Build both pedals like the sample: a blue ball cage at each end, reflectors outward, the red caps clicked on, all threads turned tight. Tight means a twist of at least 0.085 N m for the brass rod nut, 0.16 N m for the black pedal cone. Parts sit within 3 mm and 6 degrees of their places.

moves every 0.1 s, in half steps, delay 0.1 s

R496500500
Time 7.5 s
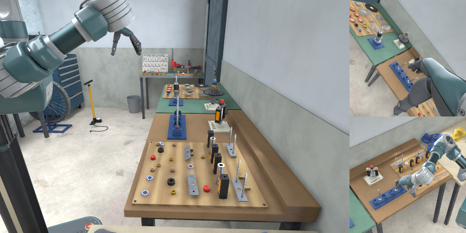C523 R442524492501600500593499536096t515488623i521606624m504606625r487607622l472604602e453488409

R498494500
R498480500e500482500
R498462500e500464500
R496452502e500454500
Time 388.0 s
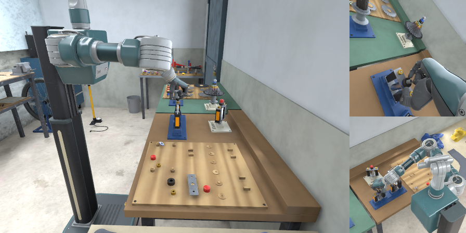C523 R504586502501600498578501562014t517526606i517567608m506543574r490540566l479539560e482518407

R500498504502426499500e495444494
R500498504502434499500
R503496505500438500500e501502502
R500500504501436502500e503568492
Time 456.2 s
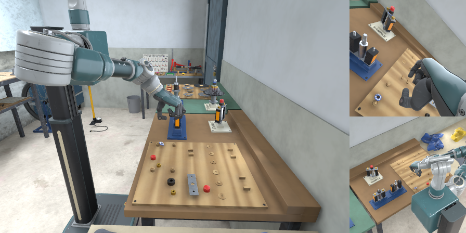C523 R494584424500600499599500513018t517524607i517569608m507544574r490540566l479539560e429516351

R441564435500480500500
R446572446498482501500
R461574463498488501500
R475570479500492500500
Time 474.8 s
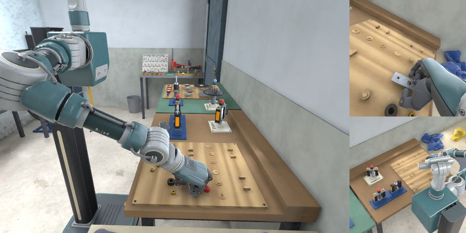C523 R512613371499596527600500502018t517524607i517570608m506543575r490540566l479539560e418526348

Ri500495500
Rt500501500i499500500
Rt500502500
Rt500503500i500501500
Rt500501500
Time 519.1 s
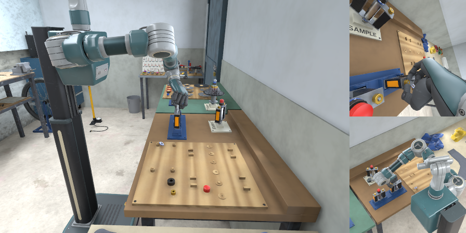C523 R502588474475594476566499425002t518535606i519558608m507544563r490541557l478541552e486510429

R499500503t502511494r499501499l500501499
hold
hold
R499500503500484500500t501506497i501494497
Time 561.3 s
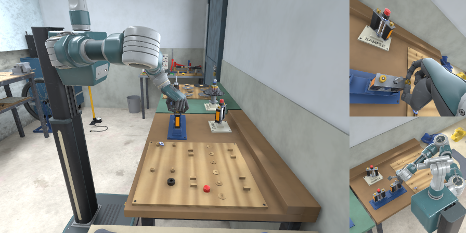C523 R502588458500600499596499473004t517533607i522560608m507544565r491541558l478541552e475513390

R501498502500384500500t500499499e434476418
R500500504502386499500i499502500m500499503r499499502l501499502e441468435
R500500504503398501500t500501499
R500500504503412501500r500500502
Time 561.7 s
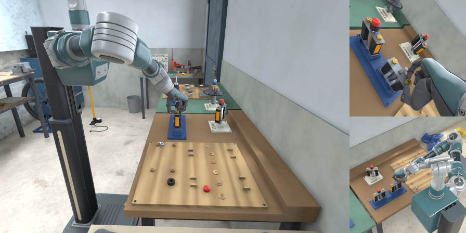C523 R502589458500600498586501551007t517531606i521562608m507543567r490540559l479540553e463507374

R500498504502430499500l500500501e498424525
R502498504502460499500i499501500
hold
R499500503500498500500i499500500m500500503r500500502l500500502
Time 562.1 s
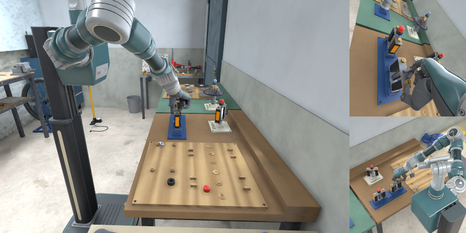C523 R502588459500600499558501581006t517532606i520563608m507543568r491540560l478540555e461495376

Ri498500500m499501505r499501503l500499503
Rm499501505r499501503l500499504
R497500503500502500500t500504500i499496500m500501504r500500504
R497500503500506500500t500505500i500495500m500500502
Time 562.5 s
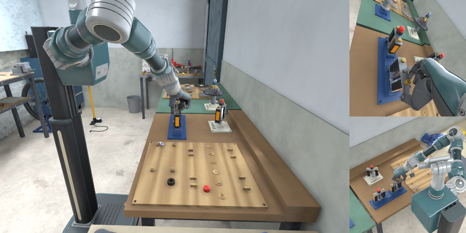C523 R503588458500600499558501581007t517532606i518563608m506543573r490541564l478539558e461494377

R495500503500520500500i500495500e493534479
R494500501500546500500t500498500i500499499
R496500500500568500500t501502498i501495497m500500499r500500499l501500499
R498500501499584498500t502508496i502492495m500500497r500500497l501501497
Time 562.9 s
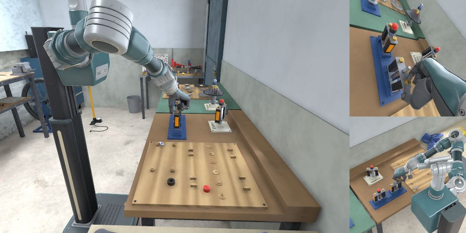C523 R502589458500600499575501566003t517533606i518560608m506543574r490540566l478539559e460501373

R499500503499602498500t502511494i502489494e541544536
R497498503500616500500m500500497r500500497l501500497
R495498504500622500500t501511495i502489495m500500497r500500497l500500498e568526585
R495500503498622501500m500500497l500500498
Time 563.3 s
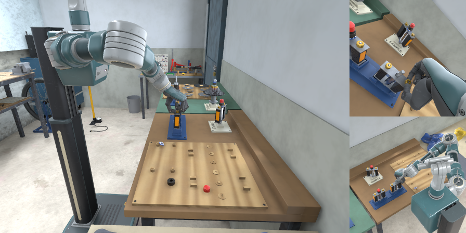C523 R502588458500600500600500498001t518535606i518559607m506543570r491540562l479539556e468511379

R495500503497622499500i502489494m500500497r499500497l500500498e558532601
R494500505498608501500m500500497l500501498e543522584
R495500504498564501500m500500497r500501497l500501498e523502551
hold
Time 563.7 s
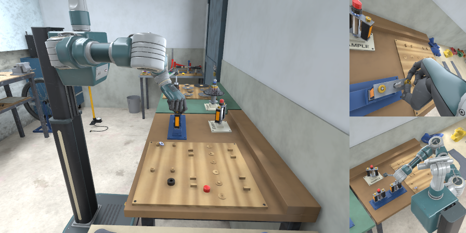C523 R502588458501600500569499428001t517535606i520559608m506544566r490540559l479540553e479517397

R496500502498504501500m500501497r500501498l500501498
Rt502507496i500493496
Rt502504497i500495497r499501499l500501499
R499498503501494502500t501503498i500497498
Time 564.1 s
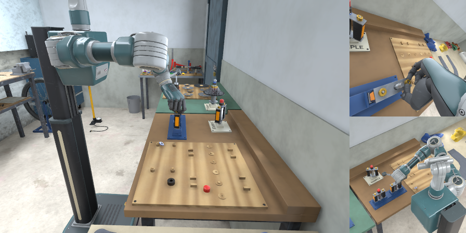C523 R501588458501600499566499425002t517535606i519559608m506544563r490541557l478541551e480516400

R499498503500480500500t500501500i501499500m500500501r500500501
R500500500500460500500t499500500i501501500l500499501
R500500500500426500500t499499500
R500500500500398500500t499498501i500502500e457468421
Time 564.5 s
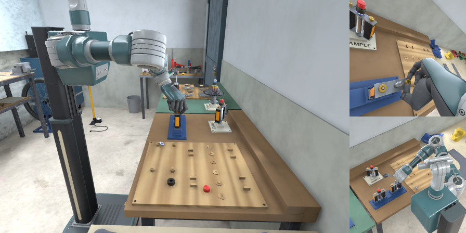C523 R502588458500600499580499440003t517534606i519560608m506545564r490541557l478541551e479515397

R500498500500386500500t500497501i500502500
R499498503500384500500i500502500e435472407
R499498503500384500500t500500499i500502500m500499502r500499501l501500501
R500498504500388500500i499501499m500499505r500499504e444466440
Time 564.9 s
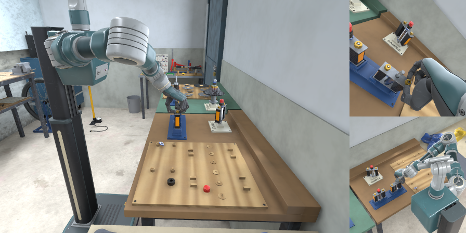C523 R502588458500600499599500516007t517531607i519562608m506544564r490541558l478541552e469509381

R500500504502402499500i499500500m500500506r500499504l501498503
R500498504503416501500i499500500m500500506r500499503l500499505e481442498
R500498504503430501500m500500504r500500502l500499504
R503496503502460499500t500499500m500500503r500500502l500500503
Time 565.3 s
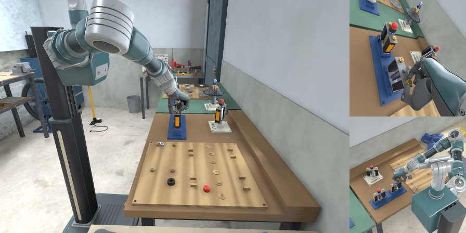C523 R502589458500600499567501574006t517532606i518563608m506544571r490540562l478539556e461501374

R503498501502486499500r500500502
Rr500500502l500500502
R496500502m500500501r500500502
Rt500503501i500496500
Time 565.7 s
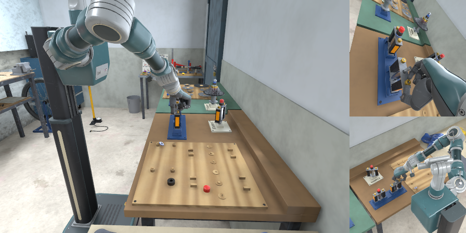C523 R502588458500600500558500582007t517531606i518563608m506544573r490540564l478539559e461494376

R497500503499506498500t500505501i500495500
R497500503497518499500i500495500l501500500
R495502503498544501500t501500500i501495500
R496500502500568500500t501501498i501497498
